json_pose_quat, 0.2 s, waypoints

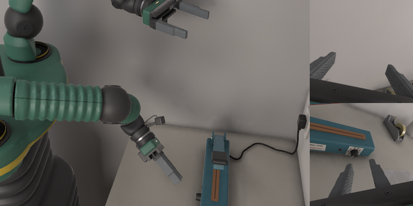R 523 2 84, 65 -48 -58, -10 -82 57, 36. L 557 186 519, 84 -53 -7, -54 -83 -12, 110. Camera 483 -903 1018, -3 81 -58, 100 4 1
{"right": {"position": [0.523, 0.002, 0.084], "rotation": [0.297, 0.887, 0.060, 0.349], "gripper": 0.036}, "left": {"position": [0.557, 0.186, 0.519], "rotation": [0.149, 0.689, -0.247, 0.665], "gripper": 0.110}}

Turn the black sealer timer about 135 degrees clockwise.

{"right": {"position": [0.545, 0.000, 0.065]}}
